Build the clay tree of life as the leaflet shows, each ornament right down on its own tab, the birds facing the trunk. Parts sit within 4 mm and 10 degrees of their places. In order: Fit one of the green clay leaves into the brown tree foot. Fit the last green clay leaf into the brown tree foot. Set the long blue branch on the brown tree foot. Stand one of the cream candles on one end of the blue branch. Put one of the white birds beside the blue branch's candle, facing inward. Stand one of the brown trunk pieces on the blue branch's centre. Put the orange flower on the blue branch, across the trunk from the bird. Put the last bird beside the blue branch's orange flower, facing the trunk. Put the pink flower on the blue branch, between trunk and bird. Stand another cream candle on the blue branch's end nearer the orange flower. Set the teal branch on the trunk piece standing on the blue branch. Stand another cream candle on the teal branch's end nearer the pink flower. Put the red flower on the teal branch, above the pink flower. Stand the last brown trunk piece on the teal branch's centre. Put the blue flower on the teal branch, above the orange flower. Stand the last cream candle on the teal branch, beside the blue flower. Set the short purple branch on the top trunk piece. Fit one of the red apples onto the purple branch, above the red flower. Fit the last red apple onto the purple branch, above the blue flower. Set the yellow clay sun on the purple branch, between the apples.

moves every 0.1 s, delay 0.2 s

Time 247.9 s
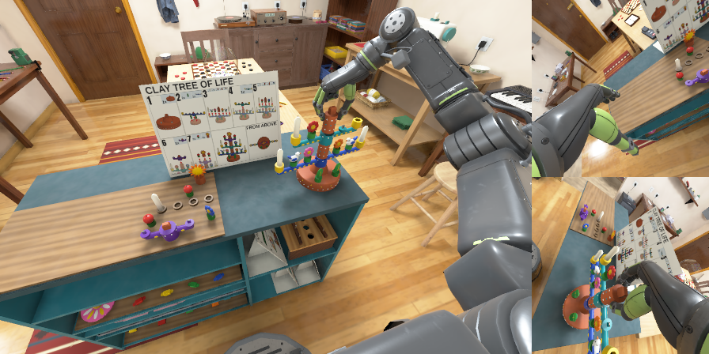C544 R544576386501600500401501510028t515524624i523568625m506566625r490543556l478542551e591553322 L378568286500600500531500405096t515512623i521394624m504394625r487393622l472396602e371553195

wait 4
Rt501515497i499494499m500494498
Rt500505499i500498499m500498499
Rt500499500i500501500m500501500
Rt500497500i500503500m500503500
Rt500495500i500505500m500505500
Rt500494500i500508500m500510500r500498504l501498502
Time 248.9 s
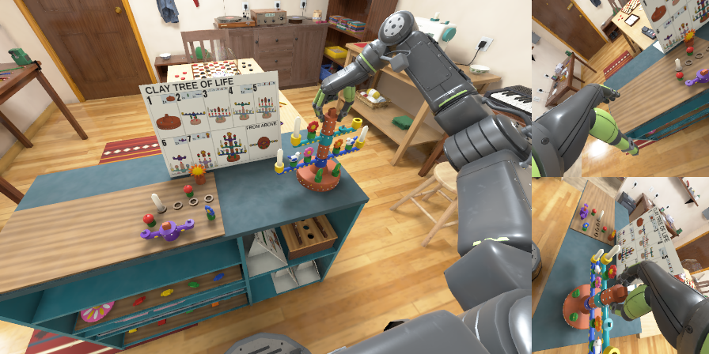C544 R544576386501600501401501510032t515522624i523569625m506568625r490543556l478542551e591554322 L378568286500600500531500405096t515512623i521394624m504394625r487393622l472396602e371553196

Rt500496500i500505500m500507500r500499503l501497503
Rt500499500r500498507l501498505
Rr500500504l500499504
Ri500500501r500500503
Rr500500502l500500502
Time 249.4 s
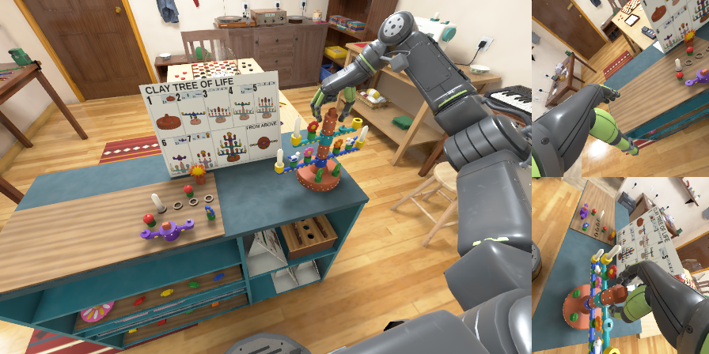C544 R544576386501600501401501510044t515517624i523576625m506577625r490541561l479539555e591554322 L378568286500600500531500405096t515512623i521394624m504394625r487393622l472396602e371553196

Rr500500502
Rr500500502l501500502
R500496499t500505500i500494500m500495500r500499502
R500481499r500499502
R500463499t500505500m500495500l500500501
R498448497t500502500m500499500
R493445494t501508499i500495499m500496499r500500499l500501499
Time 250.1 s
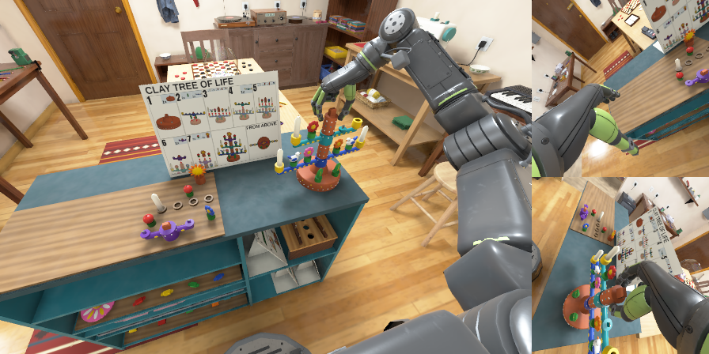C544 R544571387501600501401501510035t515521624i523571626m506572625r490540566l479539559e589550323 L378568286500600500531500405096t515512623i521394624m504394625r487393622l472396602e371553195

R476463485500496500500t500502500i500498500m500498500r501500500l500501500
R459486477500491500500t500508498i500496499m500495499r500500498l500500498e492496503
R451508473500489500500t499497500i500502500m500501500r500500501l500500501
R451521473500488500500
R452528473499487500500m500502501r500500501
